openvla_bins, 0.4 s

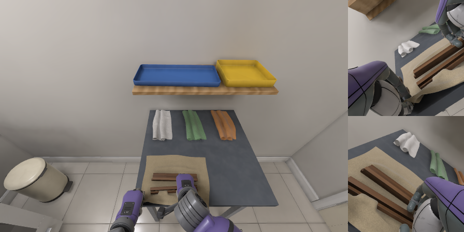R 30 312 552, 0 73 69, 0 -69 73, 14, tips 17 26 106, 17 68 108, 7 43 74, -10 41 66. L -129 335 524, 0 50 86, 0 86 -50, 0, tips 16 -44 122, 21 -57 125, 4 -55 124, -13 -52 122. Base. Head 0 45. Camera 632, 0 -71 -70

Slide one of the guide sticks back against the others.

119 132 126 117 128 128 27 128 130 128 127 127 129 127 129 129 128 127 129 128 128 128 128 128 128 0 128 128 128 128 128 128 128 128 128 128 128 128 128 128 128 128 128
